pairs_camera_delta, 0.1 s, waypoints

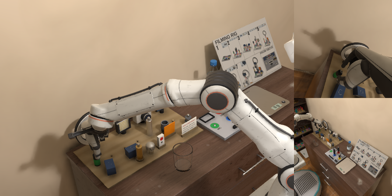R -210 214 1473, 7 83 56, -41 -49 77, 21, tips 21 37 176, 22 97 177, 9 61 105, -14 57 93, -30 55 84. Base. Camera 1862, -7 -83 -55

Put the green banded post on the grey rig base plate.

position x=+2 y=+15 z=+9 rotation rx=+0.0 ry=+1.0 rz=+0.5 grip=-11 thumb thumb_x=+1 thumb_y=+11 thumb_z=-2 index index_x=+1 index_y=-10 index_z=-2 middle middle_x=+0 middle_y=+0 middle_z=-3 ring ring_x=+0 ring_y=+0 ring_z=-3 little little_x=+0 little_y=+1 little_z=-3 | base forward=+0 left=+0 turn_left=+0.0
